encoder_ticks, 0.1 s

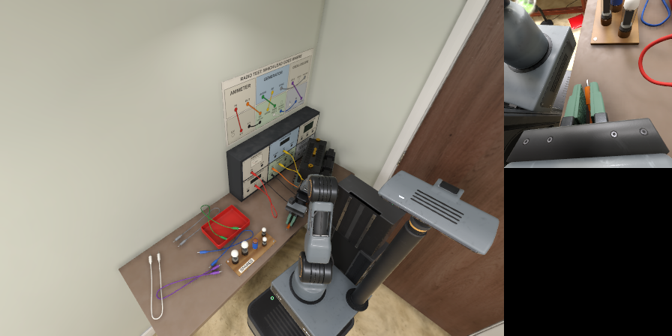R joints 131 26 118 23 90 16, -55 -244 22, 78 30 -55, 36 -93 0, 11. Torso joints 365. Base. Camera 522 194 1039, -45 -58 -68, -80 60 1
3539,2343,3386,2308,3072,2232,11,365,0,0,2048

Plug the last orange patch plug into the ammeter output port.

3534,2313,3372,2290,3074,2270,0,365,0,0,2048
